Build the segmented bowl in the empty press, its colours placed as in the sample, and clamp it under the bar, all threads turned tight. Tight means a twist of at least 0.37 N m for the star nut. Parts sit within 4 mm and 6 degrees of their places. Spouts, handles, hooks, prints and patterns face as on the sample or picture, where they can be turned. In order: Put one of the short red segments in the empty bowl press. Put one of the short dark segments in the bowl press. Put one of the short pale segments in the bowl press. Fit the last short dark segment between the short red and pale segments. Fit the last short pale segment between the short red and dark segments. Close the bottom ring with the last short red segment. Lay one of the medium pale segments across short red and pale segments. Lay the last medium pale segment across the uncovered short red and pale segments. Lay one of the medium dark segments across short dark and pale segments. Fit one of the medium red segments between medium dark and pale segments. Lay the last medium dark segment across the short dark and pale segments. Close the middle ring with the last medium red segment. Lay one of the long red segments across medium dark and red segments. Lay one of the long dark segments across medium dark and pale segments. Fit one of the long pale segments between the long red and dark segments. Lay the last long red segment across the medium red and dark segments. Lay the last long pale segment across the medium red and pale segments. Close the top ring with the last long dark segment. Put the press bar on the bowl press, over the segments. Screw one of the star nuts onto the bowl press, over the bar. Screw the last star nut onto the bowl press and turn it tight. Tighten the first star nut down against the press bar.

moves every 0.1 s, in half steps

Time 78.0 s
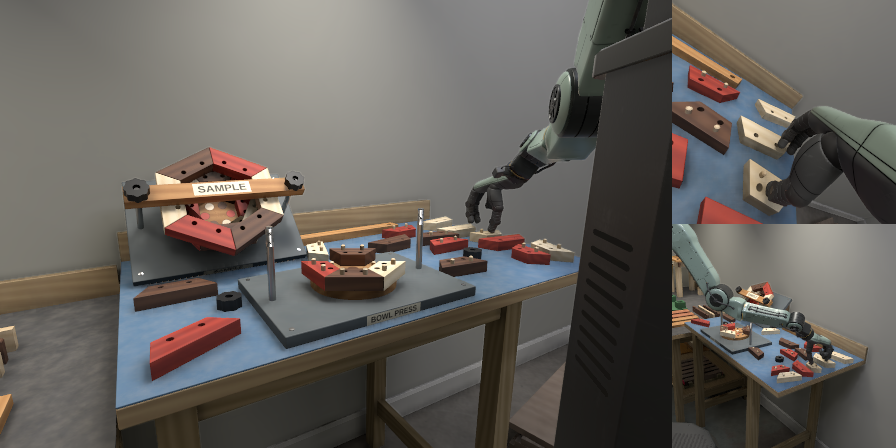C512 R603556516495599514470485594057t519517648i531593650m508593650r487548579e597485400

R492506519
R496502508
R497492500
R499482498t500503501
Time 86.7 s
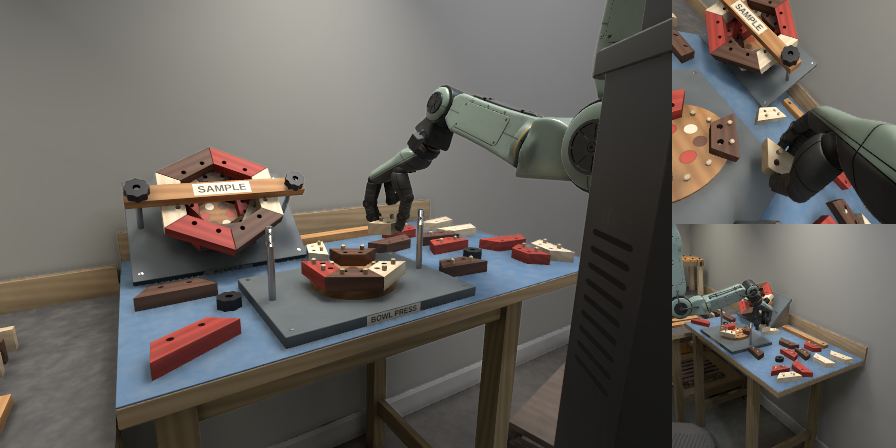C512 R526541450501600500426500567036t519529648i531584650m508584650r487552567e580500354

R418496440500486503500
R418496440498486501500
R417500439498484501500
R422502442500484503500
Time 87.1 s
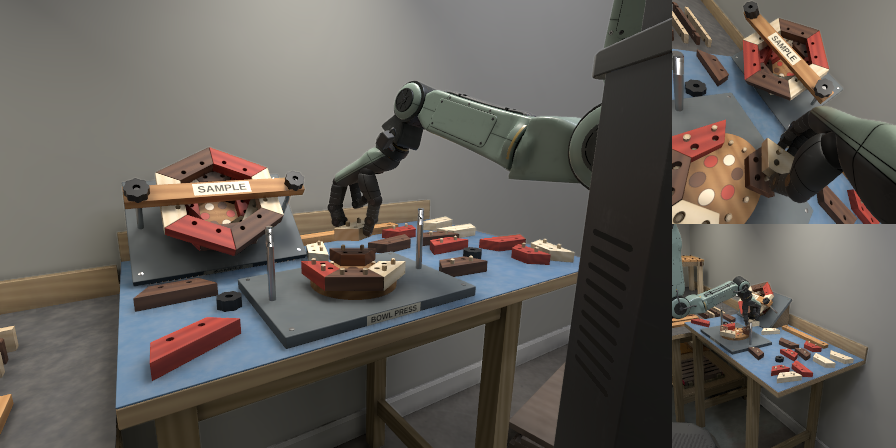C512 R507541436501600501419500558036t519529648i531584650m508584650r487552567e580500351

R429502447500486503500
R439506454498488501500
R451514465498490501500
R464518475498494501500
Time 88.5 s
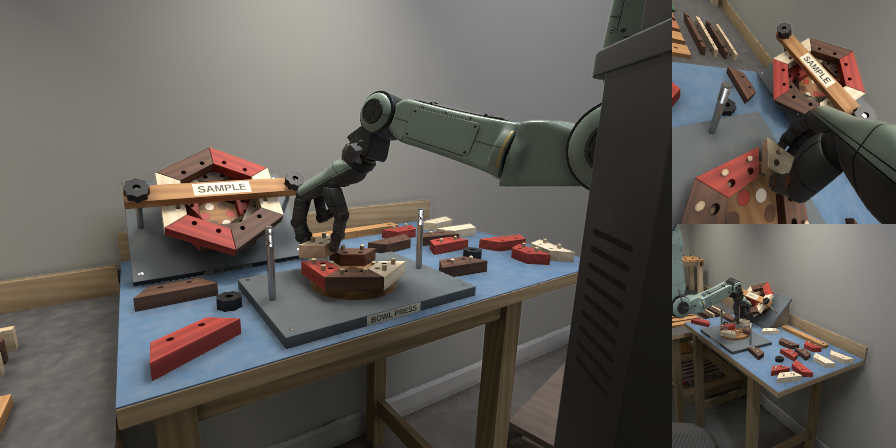C512 R493546425500600500413500550036t519529648i531584650m508584650r487552567e579500351

R504516499
R504518499
R503514497
R502510499
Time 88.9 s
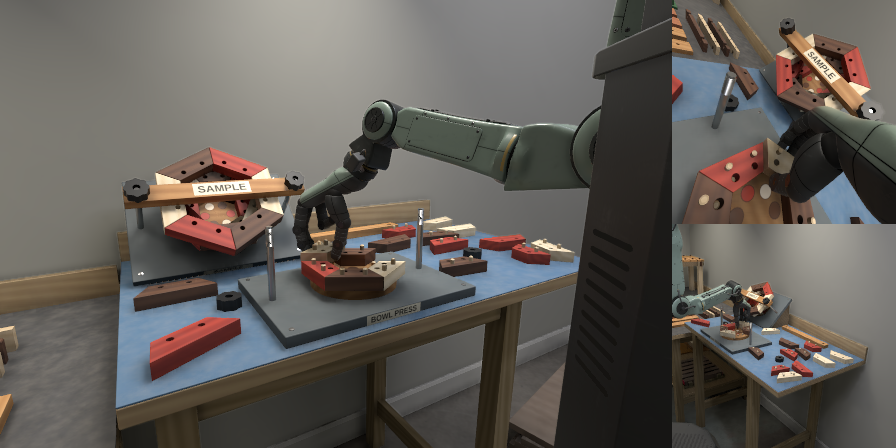C512 R493550425500600500413500550036t519529648i531584650m508584650r487552567e580500351

R500508500
R500510500
R502512499
R502514499
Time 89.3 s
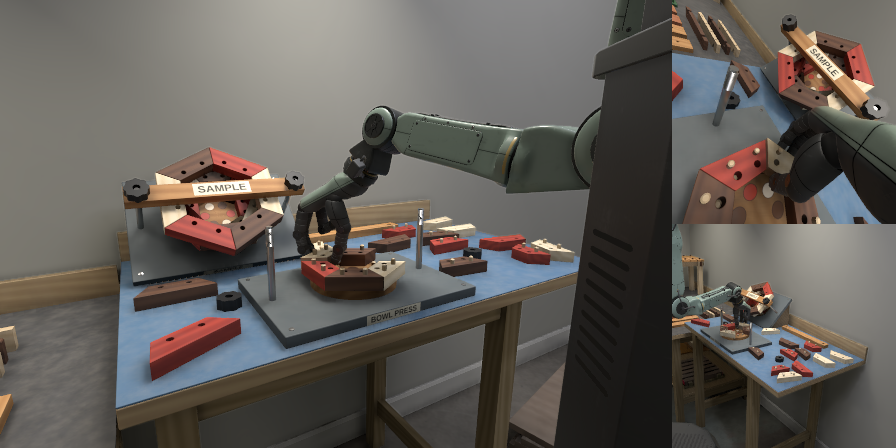C512 R494552425500600500413500550036t519529648i531584650m508584650r487552567e580500350

R502514499
R502514499
hold
hold
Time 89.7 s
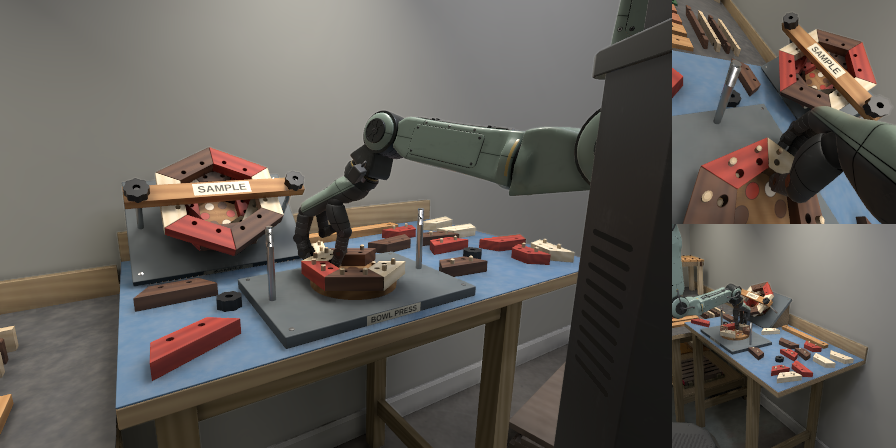C512 R494553424500600500413500550036t519529648i531584650m508584650r487552567e580500350

R502510499
hold
Rt503531491i498484496m500485495
R502508499t501511498i499494499m500495499
R502506499t500499500i500501500m499500500
R502504499m500501500
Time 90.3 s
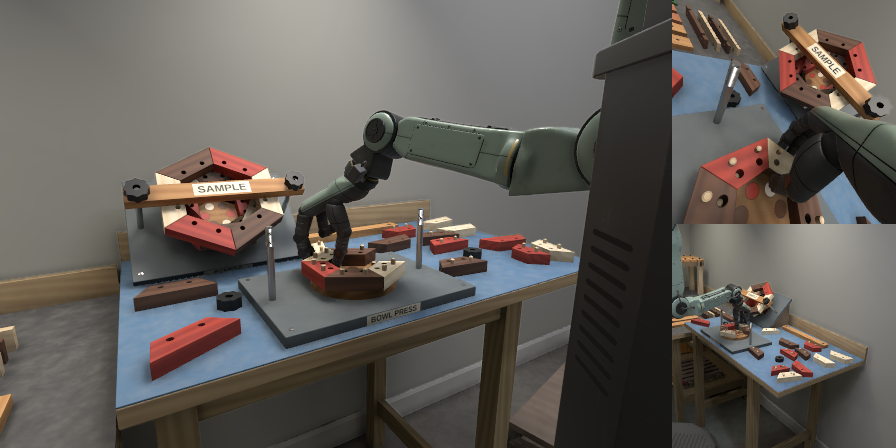C512 R494553425500600500413500550038t519527649i530585650m508584650r487552567e580500350

Ri500501500
R502500499t500500499m500501500
R502496499t500498500i500502500m500502500
Rt500493500i500507500m500506500r500498503
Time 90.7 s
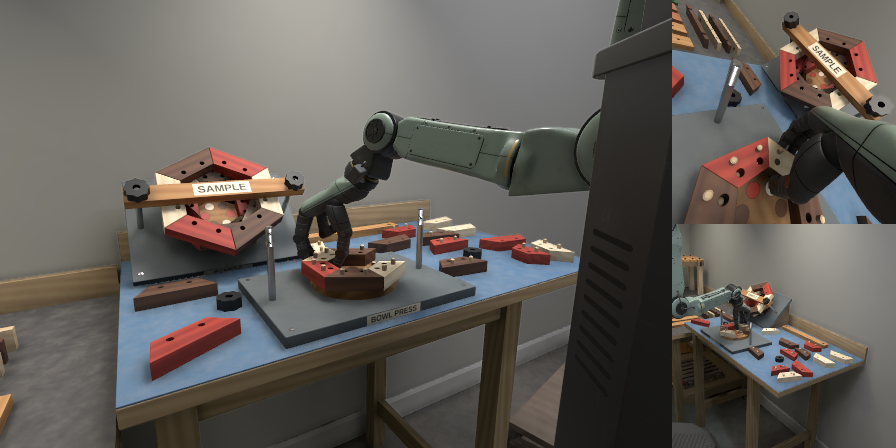C512 R494554424500600500413500550042t519526648i531587650m508587650r487552567e580501350

R501492502t500492500i500510499m500509499r500497507
R504470502500498500500i500506500m500506500r500497508
R511448507t500498500i500501500m500502500r500498508
R529446520500494500500m500499500
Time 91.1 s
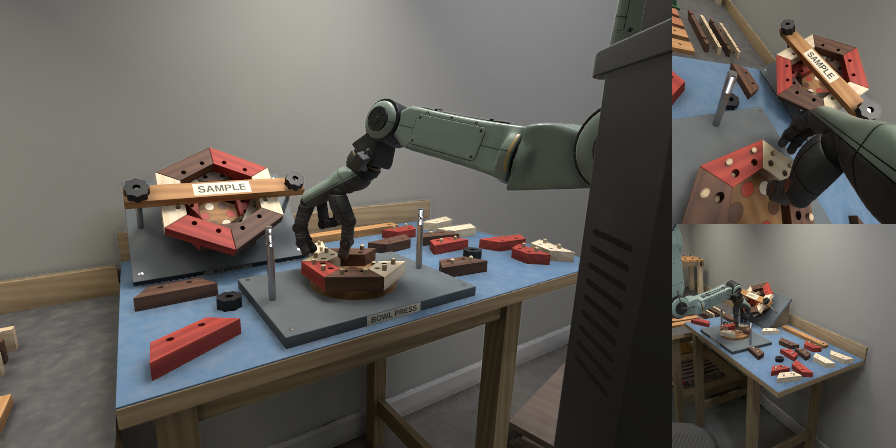C512 R495547425500600500413500549057t519519648i531595650m508594650r487549576e580500350

R550454534499488498500i500498500r500500504
R569462547499484498500
R582466554500482500500
R589468556500480500500
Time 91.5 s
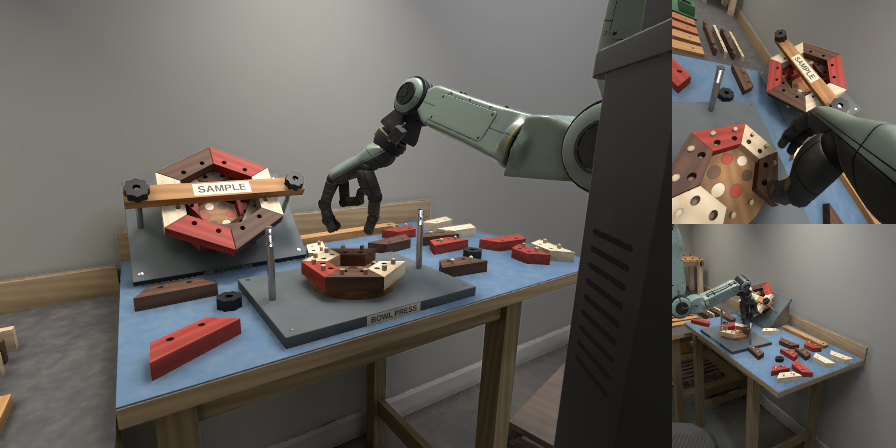C512 R510538434500600500408500539055t519519648i531593650m508594650r487549580e579500353

R591468555499480498500
R592476554499480498500
R594488553499478498500
R596504548500478497500
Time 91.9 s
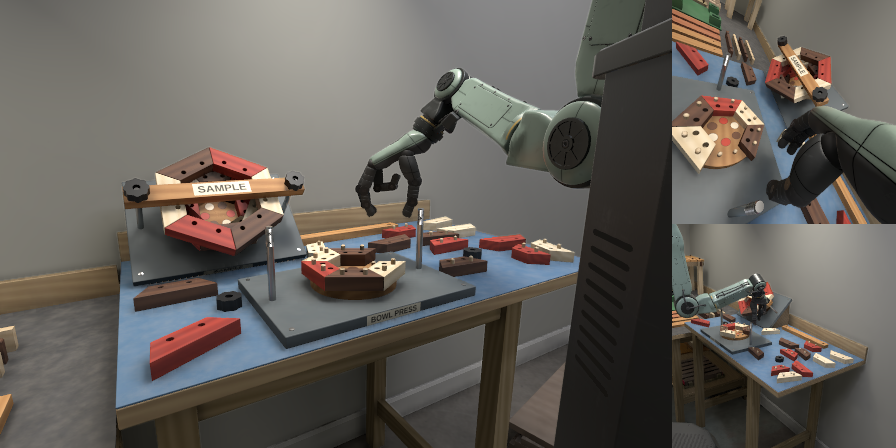C512 R530533446499600500403499523055t519519648i531593650m508594650r487549580e579499363

R599518546500480497500
R601526542499480498500
R601526539499480498500
R602526533500480497500
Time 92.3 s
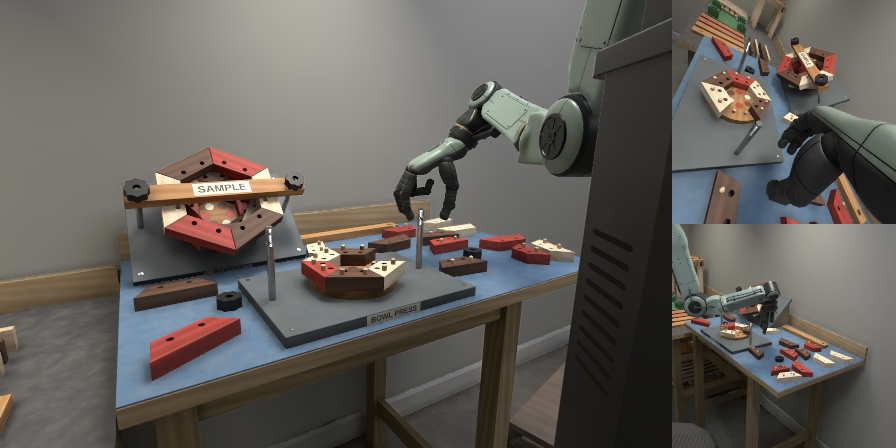C512 R552538455499600500400499508055t519519648i531593650m508594650r487549580e582497374

R602526531500478497500
R604524527500478497500
R604524524500480497500
R604526521499480498500
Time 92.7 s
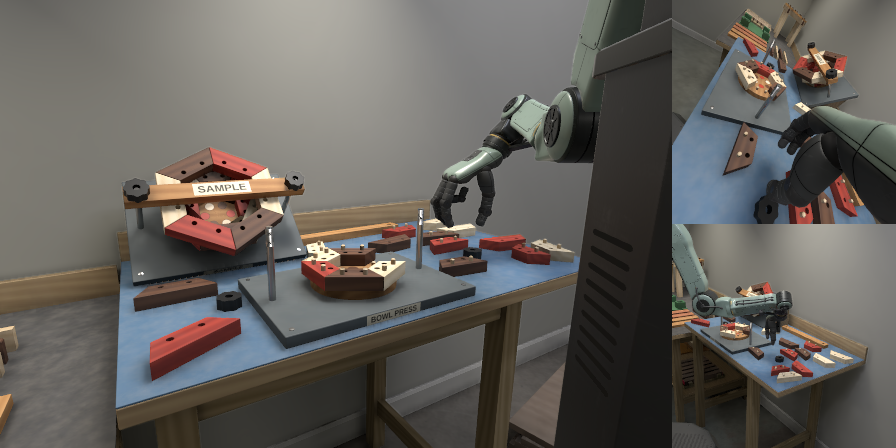C512 R575543461499600500400499491055t519519648i531593650m508594650r487549580e589493385

R605524518499480498500
R602524515500480497500
R600524512500482497500
R587520509500484497500
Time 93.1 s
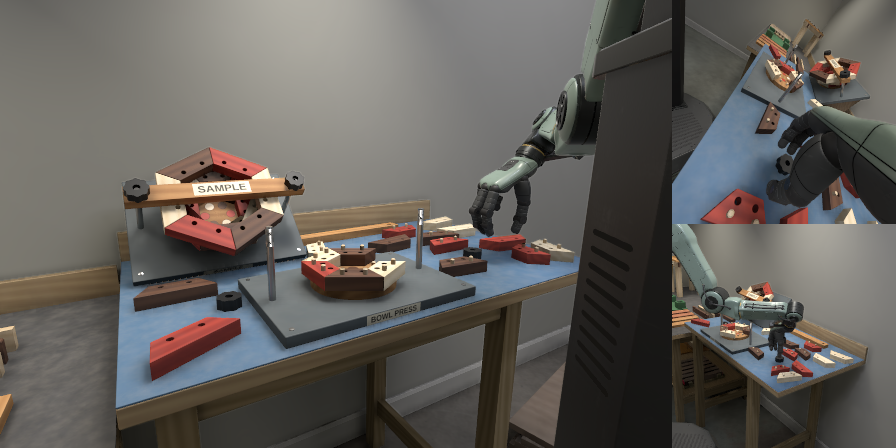C512 R598549465499600500403499476055t519519648i531593650m508594650r487549580e599487396

R572516509500486497500
R555512507500490497500
R539510504500492500500
R521506501
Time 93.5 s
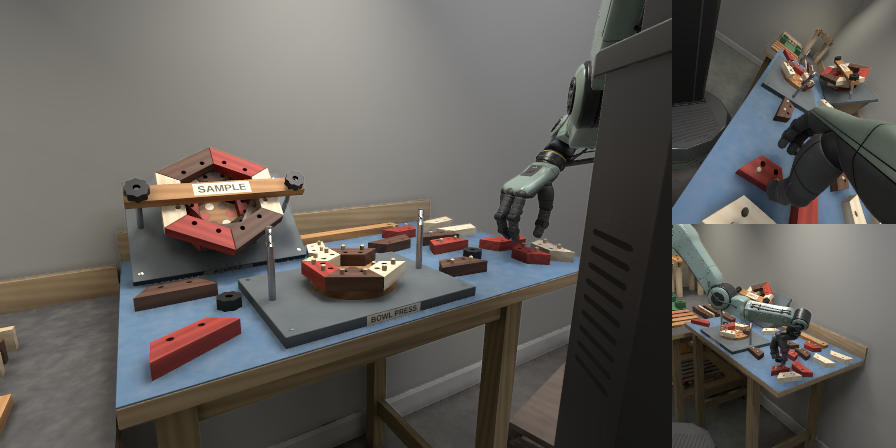C512 R611552466499600500405499468055t519519648i531593650m508594650r487549580e606481403

hold
R500500500500500497500
hold
R497500500
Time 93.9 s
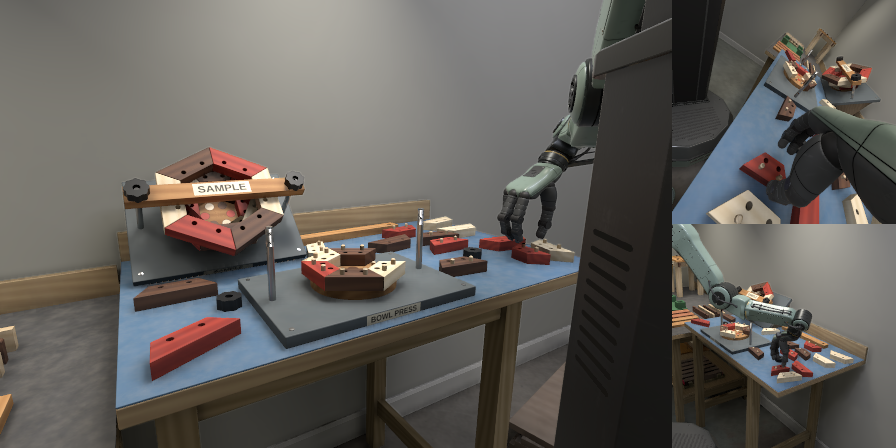C512 R612552466500600500405500467055t519519648i531593650m508594650r487549580e606481403

R494506499
R494512499
R496516498
R497522500
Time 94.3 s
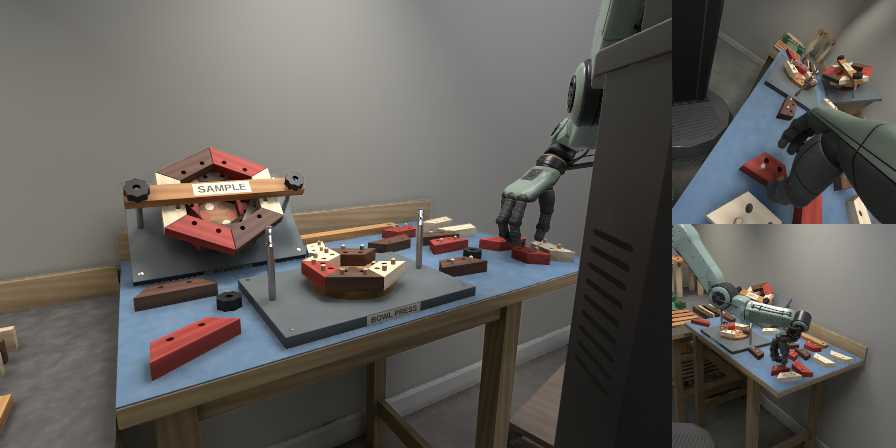C512 R611554466500600500405500467055t519519648i531593650m508594650r487549580e605481403

R497532500500502500500
R497536500
R500528500
R500518500
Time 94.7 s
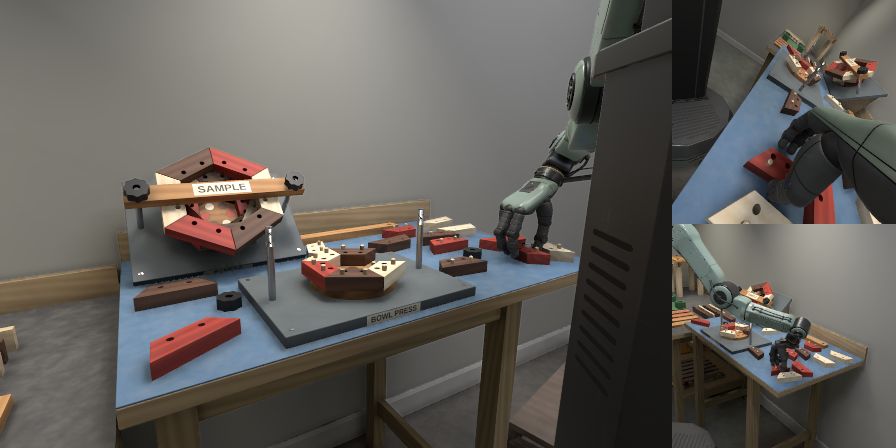C512 R610561466500600499405499468055t519519648i531593650m508594650r487549580e606480405

R500508500
hold
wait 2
Rt500501500i500499500m500499500
Rt500504500i500495500m500495500
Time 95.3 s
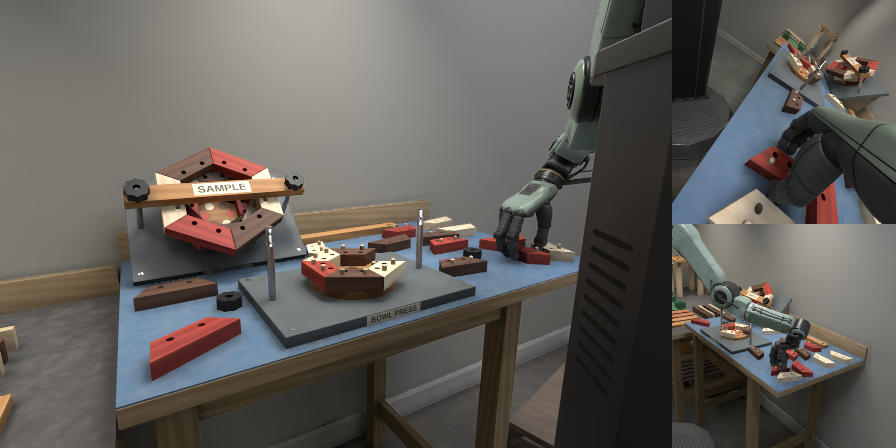C512 R610562466500600500405500468055t519519648i531593650m508593650r487549580e606479405

hold
Rt500504500i500495500m500495500
Rt500504500i500495500m500495500
Ri500495500
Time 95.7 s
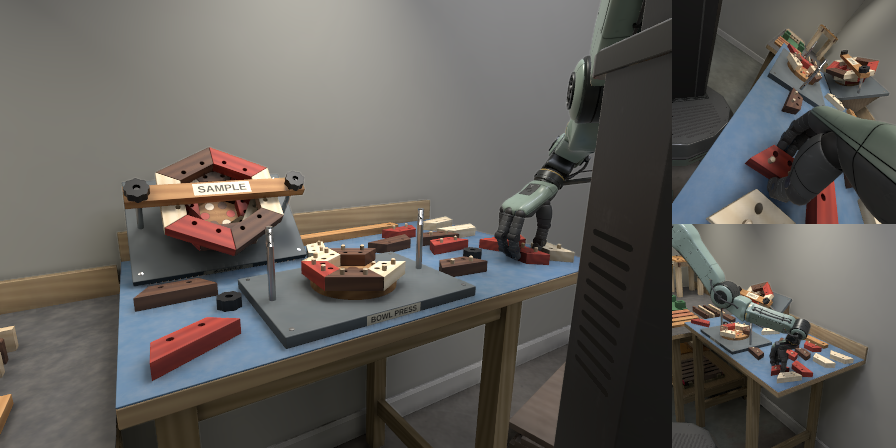C512 R610562466500600500405500468045t519523648i531587650m508587650r487549580e606479405

Rt500503500i500495500m500496500
Rt500504500i500495500m500495500
Rt500499500i500501500
Rt501507499i500497499m500498499
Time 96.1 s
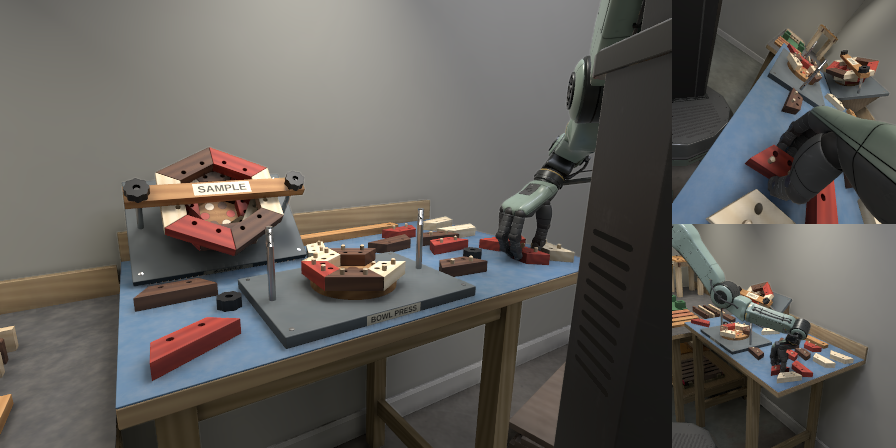C512 R610562466500600500405500468040t519524649i531583650m508583650r487549580e606479405

Rt502524494i499490497m500491496r500500497
Rt504538488i498482495m499485494r500500496
R498496501t504540486i498480494m499482493
R485476507t504540487i497479494m499481493r500500497
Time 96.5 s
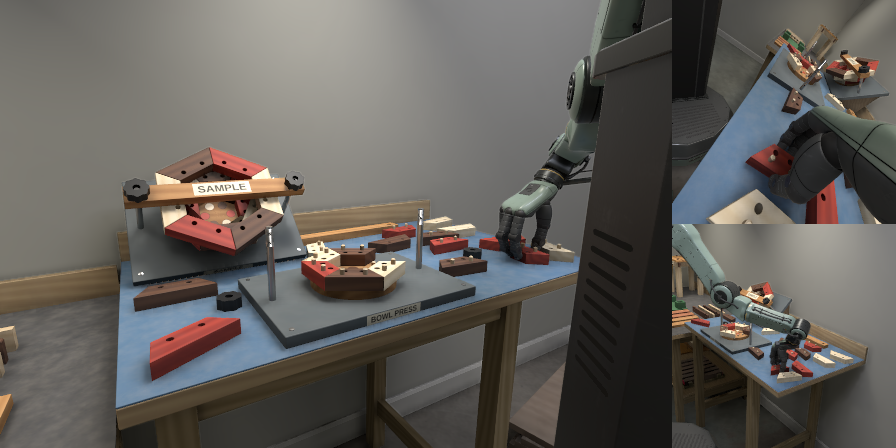C512 R610562466500600500405500468036t520528648i531583650m508583649r487549576e606479405

R469456515500498500500r500500497
R446454526r500500497
R424462536500496500500r500501497
R410474542500496500500r500501497
